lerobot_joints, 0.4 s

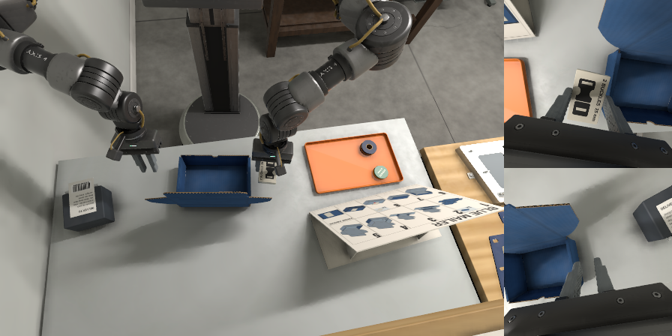R joints 88 26 -99 102 -71 -24 -16, 583 -157 180, 37 6 -93, 1 -100 -6, 22. L joints 92 25 -113 93 -63 -8 -28, 573 193 137, 17 -2 -99, -11 -99 0, 55. Torso joints 823. Base. Camera 862 101 910, -35 5 -94, 2 100 4
{"right_j1.pos": 88.1, "right_j2.pos": 26.0, "right_j3.pos": -99.5, "right_j4.pos": 102.1, "right_j5.pos": -70.7, "right_j6.pos": -24.1, "right_j7.pos": -16.1, "right_grip.pos": 20, "left_j1.pos": 91.6, "left_j2.pos": 24.7, "left_j3.pos": -112.5, "left_j4.pos": 93.4, "left_j5.pos": -63.4, "left_j6.pos": -8.4, "left_j7.pos": -28.0, "left_grip.pos": 50, "t1.pos": 822.8, "forward.pos": 0.0, "left.pos": 0.0, "turn_left.pos": 0.0}

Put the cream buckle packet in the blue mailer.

{"right_j1.pos": 88.1, "right_j2.pos": 25.8, "right_j3.pos": -99.5, "right_j4.pos": 101.9, "right_j5.pos": -70.8, "right_j6.pos": -24.1, "right_j7.pos": -16.1, "right_grip.pos": 20, "left_j1.pos": 86.4, "left_j2.pos": 7.8, "left_j3.pos": -111.6, "left_j4.pos": 76.9, "left_j5.pos": -63.9, "left_j6.pos": -8.0, "left_j7.pos": -20.5, "left_grip.pos": 45, "t1.pos": 823.3, "forward.pos": 0.0, "left.pos": 0.0, "turn_left.pos": 0.0}
